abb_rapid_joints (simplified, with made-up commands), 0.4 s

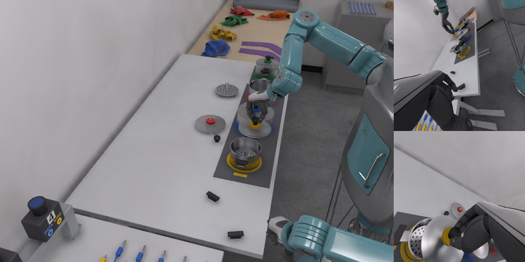R joints 119 40 -120 123 69 -92 130, 449 -233 1060, 0 0 -100, 67 -74 0, 20, tips 12 27 124, 18 64 125, 4 61 125. L joints 88 72 -93 103 113 -54 -49, 441 297 1008, 0 0 -100, -35 94 0, 29, tips 16 -17 107, 16 -77 107, 6 -44 74. Torso joints 365. Base. Camera 642 836 1796, 2 -80 -60, -100 -3 0
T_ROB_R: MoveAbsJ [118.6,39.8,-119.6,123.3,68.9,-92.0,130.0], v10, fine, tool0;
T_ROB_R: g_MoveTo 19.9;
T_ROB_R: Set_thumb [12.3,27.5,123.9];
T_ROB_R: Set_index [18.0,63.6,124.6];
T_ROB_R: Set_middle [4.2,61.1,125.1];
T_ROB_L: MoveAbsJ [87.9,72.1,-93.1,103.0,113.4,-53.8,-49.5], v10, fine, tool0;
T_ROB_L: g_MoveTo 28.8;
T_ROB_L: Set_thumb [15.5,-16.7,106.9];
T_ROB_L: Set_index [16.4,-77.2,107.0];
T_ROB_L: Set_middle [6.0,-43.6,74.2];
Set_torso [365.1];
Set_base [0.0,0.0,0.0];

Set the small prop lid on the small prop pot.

T_ROB_R: MoveAbsJ [113.6,39.3,-121.8,118.7,62.1,-87.0,127.0], v150, fine, tool0;
T_ROB_R: g_MoveTo 4.7;
T_ROB_R: Set_thumb [18.4,60.5,109.9];
T_ROB_R: Set_index [19.6,40.8,115.8];
T_ROB_R: Set_middle [4.9,50.5,120.6];
T_ROB_L: Set_thumb [15.7,-16.2,106.6];
T_ROB_L: Set_index [15.7,-77.8,107.0];
T_ROB_L: Set_middle [6.0,-43.7,73.9];
